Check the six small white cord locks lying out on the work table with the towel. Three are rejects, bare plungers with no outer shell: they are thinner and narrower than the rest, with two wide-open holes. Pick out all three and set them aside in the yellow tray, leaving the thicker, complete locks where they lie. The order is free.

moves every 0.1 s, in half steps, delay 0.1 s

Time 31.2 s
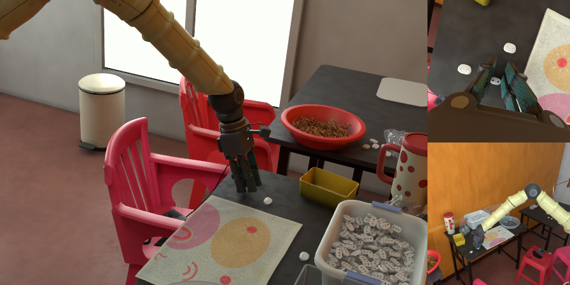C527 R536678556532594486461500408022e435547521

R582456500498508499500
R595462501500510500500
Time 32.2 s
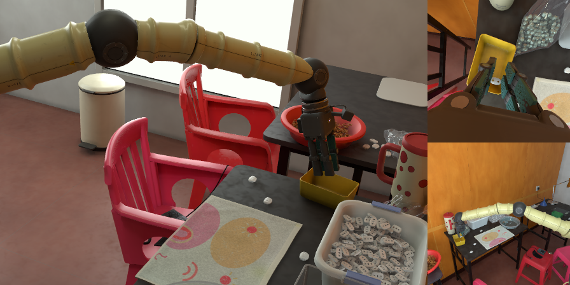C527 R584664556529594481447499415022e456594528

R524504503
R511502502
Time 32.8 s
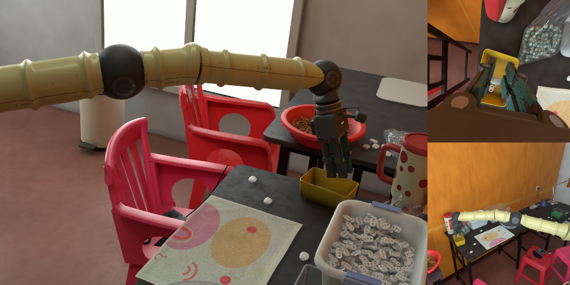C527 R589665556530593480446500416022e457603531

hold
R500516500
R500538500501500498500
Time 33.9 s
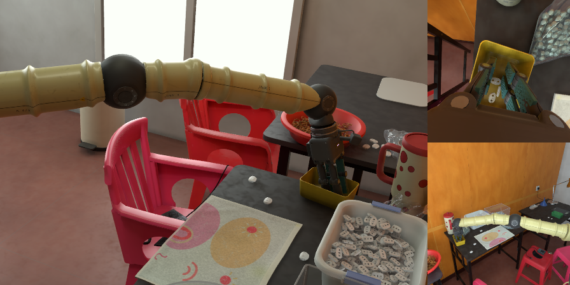C527 R589680556530593481446500416026e458609531

hold
hold
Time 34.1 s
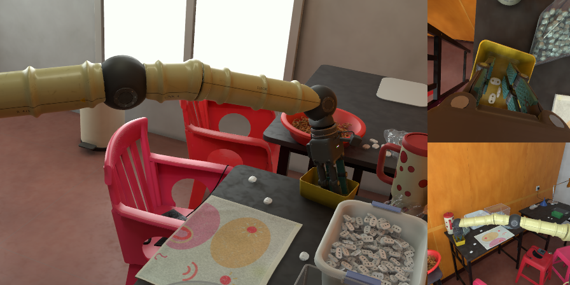C527 R589680556530593481446500416027e458609531

hold
R499480502
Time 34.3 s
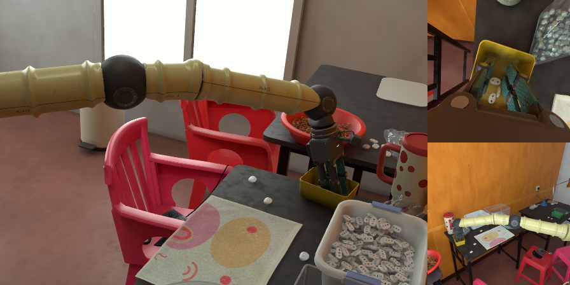C527 R589680556530593481446500416027e458609531

R499460502
R499438502
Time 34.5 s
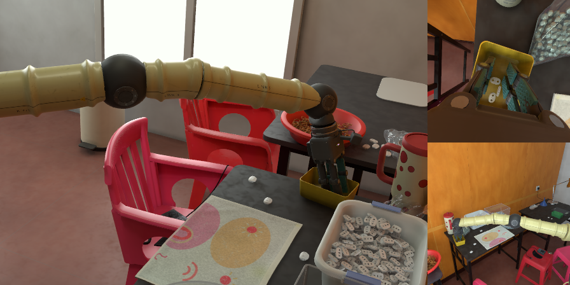C527 R589675556530593481446500416027e458607531

R496430500
R486422496
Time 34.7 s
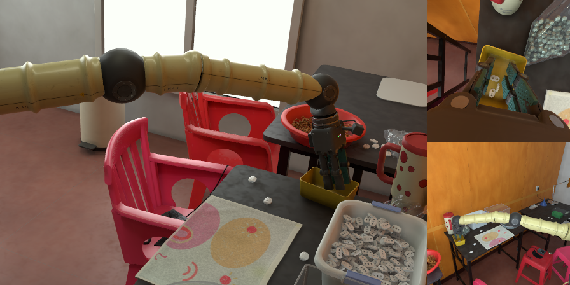C527 R589669556530593481446500416027e457603531

R471422494500500500540
R452426490500500500540
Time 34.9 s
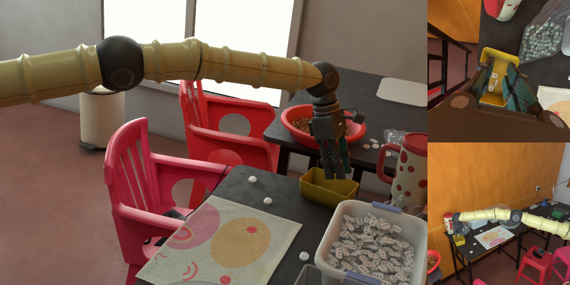C527 R586661555531593481446501416033e455592528

R440438487499500502540
R441450485499500502540
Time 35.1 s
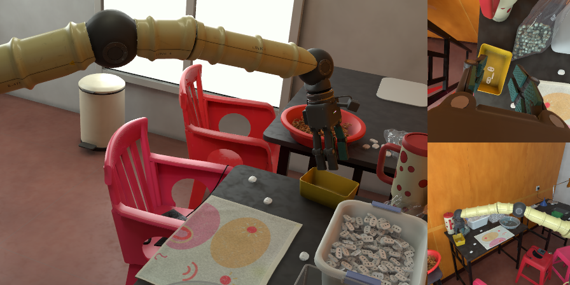C527 R580654554531593480446500416073e451577525

R448462489500500500538
R460474492
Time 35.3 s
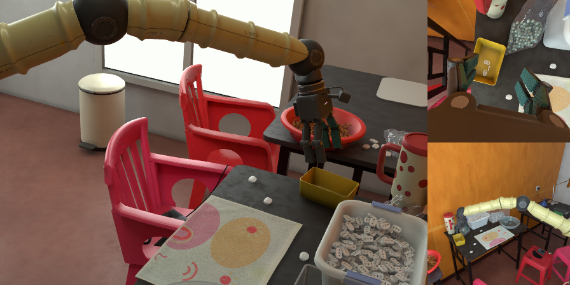C527 R574650553531593481446501416107e447567522

R474482493
R488492497
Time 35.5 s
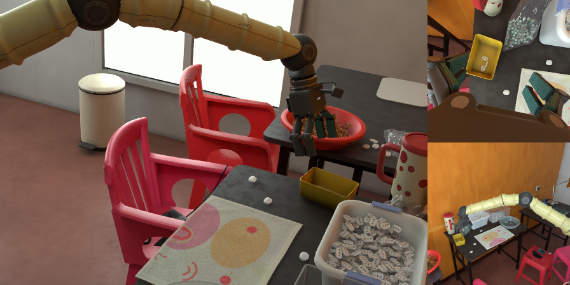C527 R571648552531593481446501416111e445562521

hold
hold
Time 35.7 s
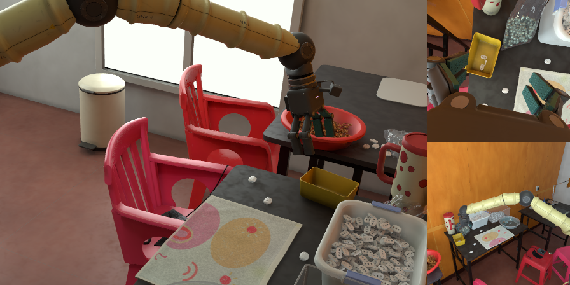C527 R571648552531593481446500416111e445562521

hold
hold
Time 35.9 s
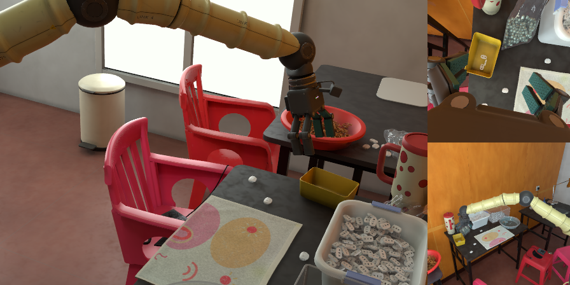C527 R571648552531593481446500416111e445562521

hold
hold
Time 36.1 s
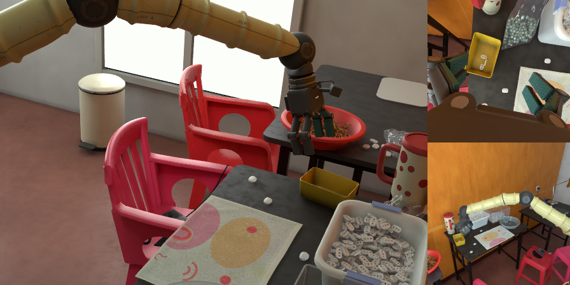C527 R571648552531593481446500416111e445562521

hold
hold
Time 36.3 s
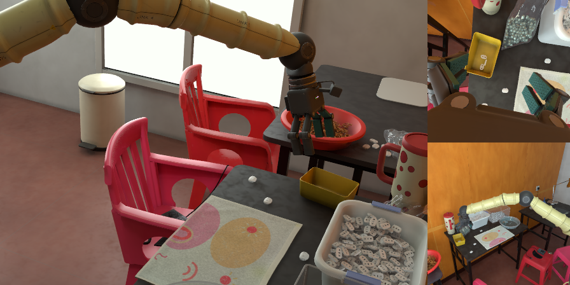C527 R571648552531593481446500416111e445562521

hold
hold
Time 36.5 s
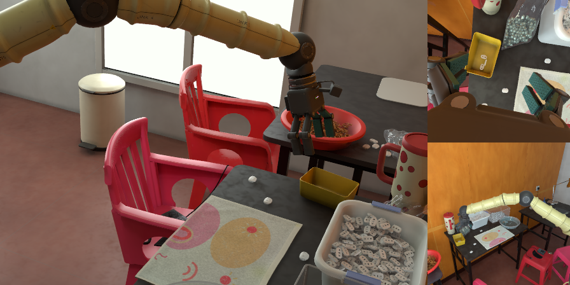C527 R571648552531593481446500416111e445562521

done
